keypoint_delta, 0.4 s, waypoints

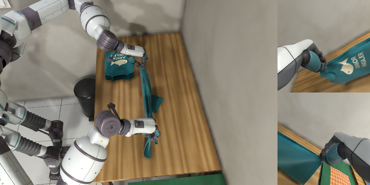R 26 921 421, 26 97 2, 96 -26 7, 0, tips 23 50 154, 31 66 156, 4 59 153. L -12 922 845, 26 96 2, -96 26 -9, 0, tips 20 -51 153, 30 -60 154, 3 -60 154. Base. Camera 1181, -2 81 58, 100 3 0

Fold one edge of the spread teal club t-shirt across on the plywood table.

R488514500501500499501500499t504540480i497470486m502491495 L488513499501500500501500499t507462481i497524488m503512494 B500500500
